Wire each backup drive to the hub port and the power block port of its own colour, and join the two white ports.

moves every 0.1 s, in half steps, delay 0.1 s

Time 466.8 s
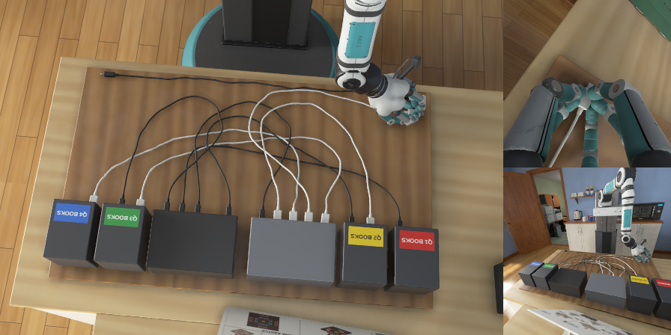C572 R599845402571570491467522408014t500485644i512496643m507509643r496518644l487490644e545702426

Rt500497502i504499502m502504502r494494500l498505500
Rt500496503i506499504m503505504r493496501l496504502
Ri506499503m503505503
Rt500499500i502500501m501502501r495494499l498505500
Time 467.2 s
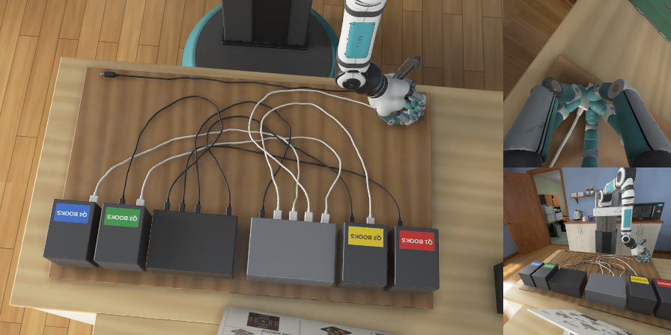C572 R599844402571569491467522408016t500484644i513495643m508510643r496518645l487490644e545702426

Rt500504498i495502497m497496497r499490496l504507497
Rt500506497i492503495m495493495r500488495l506508495
hold
Rm497496497
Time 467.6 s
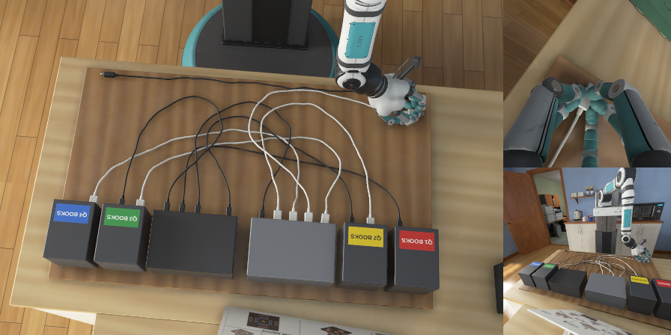C572 R599845402571570491467522408014t500485644i512496642m507509642r496518644l487490644e545702426

Rt500497501i504499502m502504502r495494499l498505500
Rt500496502i506499504m504505504r493496501l496504502
Ri506499503
Rt500499500i502500500m501502501r495494499l498505500
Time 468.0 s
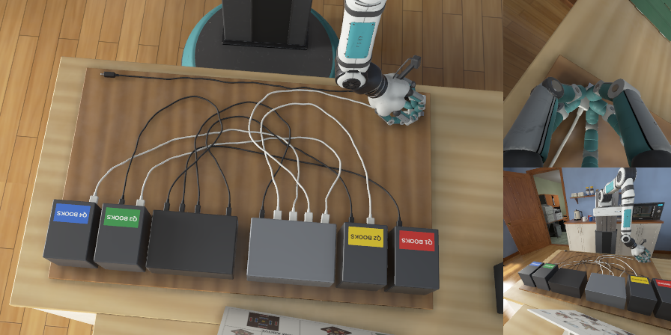C572 R599845402571569491467522408016t500484644i513495643m508510643r496518644l487490644e545702426

Rt500504498i495502497m496496497r499490497l504507497
Rt500506497i492503495m494493495r500488495l506508495
Rm495494496r500488495l506508496
Rt500501499i498501499m499499499r498490497l502507498
